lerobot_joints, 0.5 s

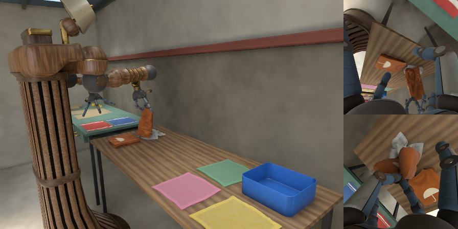R joints -11 93 -100 69 82 -81 -99, 697 282 268, 25 -1 -97, -97 -1 -25, 0, tips 0 -11 177, 116 0 177, 0 7 174, -116 0 177. L joints 106 100 -107 109 116 -62 -118, 432 619 239, 16 -34 -93, 36 89 -26, 90, tips 0 55 179, 146 0 157, 0 -55 179, -146 0 158. Torso joints 376. Base. Camera -379 -1419 649, 62 75 -22, 77 -64 -4
{"right_j1.pos": -11.5, "right_j2.pos": 93.3, "right_j3.pos": -99.6, "right_j4.pos": 68.8, "right_j5.pos": 82.0, "right_j6.pos": -80.5, "right_j7.pos": -98.7, "right_grip.pos": 0, "right_thumb_x.pos": 0.0, "right_thumb_y.pos": -11.3, "right_thumb_z.pos": 177.2, "right_index_x.pos": 115.9, "right_index_y.pos": -0.1, "right_index_z.pos": 177.1, "right_middle_x.pos": -0.3, "right_middle_y.pos": 7.3, "right_middle_z.pos": 174.3, "right_ring_x.pos": -115.7, "right_ring_y.pos": 0.0, "right_ring_z.pos": 176.6, "left_j1.pos": 106.3, "left_j2.pos": 99.7, "left_j3.pos": -107.4, "left_j4.pos": 109.4, "left_j5.pos": 115.8, "left_j6.pos": -62.0, "left_j7.pos": -118.0, "left_grip.pos": 46, "left_thumb_x.pos": 0.0, "left_thumb_y.pos": 54.8, "left_thumb_z.pos": 178.8, "left_index_x.pos": 146.4, "left_index_y.pos": 0.0, "left_index_z.pos": 157.2, "left_middle_x.pos": 0.0, "left_middle_y.pos": -54.8, "left_middle_z.pos": 178.7, "left_ring_x.pos": -146.0, "left_ring_y.pos": 0.0, "left_ring_z.pos": 157.5, "t1.pos": 376.2, "forward.pos": 0.0, "left.pos": 0.0, "turn_left.pos": 0.0}

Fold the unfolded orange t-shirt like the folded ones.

{"right_j1.pos": -10.5, "right_j2.pos": 93.7, "right_j3.pos": -100.8, "right_j4.pos": 77.2, "right_j5.pos": 78.8, "right_j6.pos": -80.6, "right_j7.pos": -90.6, "right_grip.pos": 0, "right_thumb_x.pos": 0.0, "right_thumb_y.pos": 5.5, "right_thumb_z.pos": 166.2, "right_index_x.pos": 115.9, "right_index_y.pos": -0.1, "right_index_z.pos": 177.3, "right_middle_x.pos": -0.3, "right_middle_y.pos": -12.5, "right_middle_z.pos": 160.4, "right_ring_x.pos": -115.8, "right_ring_y.pos": 0.0, "right_ring_z.pos": 176.5, "left_j1.pos": 106.1, "left_j2.pos": 99.6, "left_j3.pos": -107.6, "left_j4.pos": 109.4, "left_j5.pos": 115.6, "left_j6.pos": -61.8, "left_j7.pos": -117.9, "left_grip.pos": 46, "left_thumb_x.pos": 0.0, "left_thumb_y.pos": 54.9, "left_thumb_z.pos": 178.8, "left_index_x.pos": 146.5, "left_index_y.pos": 0.0, "left_index_z.pos": 157.4, "left_middle_x.pos": 0.0, "left_middle_y.pos": -55.0, "left_middle_z.pos": 178.6, "left_ring_x.pos": -146.1, "left_ring_y.pos": 0.0, "left_ring_z.pos": 157.3, "t1.pos": 379.4, "forward.pos": 0.0, "left.pos": 0.0, "turn_left.pos": 0.0}
